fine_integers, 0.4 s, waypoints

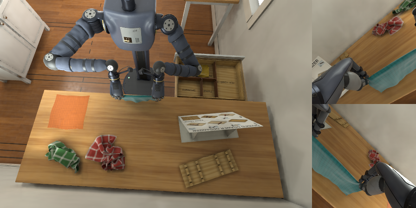R 455 -58 303, 3 0 -100, 99 16 3, 0, tips 14 37 125, 22 50 126, 4 49 125, -13 47 121, -27 49 109. L 457 164 312, 0 0 -100, -100 2 0, 0, tips 15 -39 125, 21 -51 126, 4 -48 125, -13 -47 122, -28 -49 109. Base. Camera 790 173 1202, -30 0 -95, -4 100 1
45495,-5791,30255,20304,23740,282,0,1442,3680,12486,2206,5000,12559,373,4889,12548,-1276,4738,12142,-2737,4909,10923,45687,16393,31190,21984,-22426,-32,0,1499,-3876,12475,2103,-5116,12590,379,-4782,12499,-1270,-4732,12176,-2762,-4928,10941,0,0,0

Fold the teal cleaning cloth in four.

52449,-5819,30171,20289,23740,317,0,1677,5298,11936,1964,4060,12146,403,4512,12342,-1276,4779,12142,-2715,4934,10901,52606,16360,31377,21993,-22437,-4,0,1626,-5318,11978,2073,-4217,12312,410,-4538,12388,-1270,-4804,12174,-2764,-4923,10941,-21,0,4
